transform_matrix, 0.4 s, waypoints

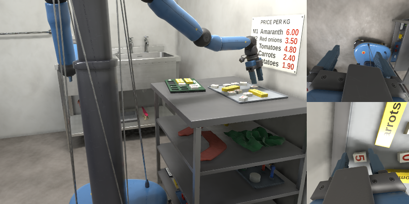R 316 -819 884, -9 -25 -96, -63 76 -14, 54. L 450 293 883, 0 0 -100, 0 -100 0, 94. Base. Camera -1142 -297 1216, 95 6 -30, 5 -100 -3
right matrix: -0.769 -0.633 -0.088 0.316 -0.597 0.761 -0.254 -0.819 0.228 -0.143 -0.963 0.884; gripper: 0.054
left matrix: 1.000 0.001 0.000 0.450 0.001 -1.000 0.000 0.293 0.000 0.000 -1.000 0.883; gripper: 0.094
base: 0.000 0.000 0.000

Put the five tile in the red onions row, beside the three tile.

right matrix: -0.774 -0.632 -0.046 0.334 -0.610 0.763 -0.214 -0.809 0.170 -0.137 -0.976 0.878
